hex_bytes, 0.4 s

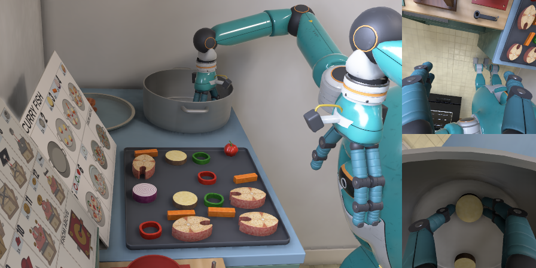R 71 627 1364, 11 99 -4, -50 2 -87, 49, tips 0 -34 145, 12 31 147, -12 33 147. L 244 387 625, 0 100 0, -26 0 96, 126, tips 0 75 145, 12 -74 147, -12 -74 147. Base. Camera 651, 4 45 89, 100 -8 0

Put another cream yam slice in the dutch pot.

85D83B4FC80B7EC83B7868007A780080086E80380085C803800800800800800800000800800800800800800800800800800800800
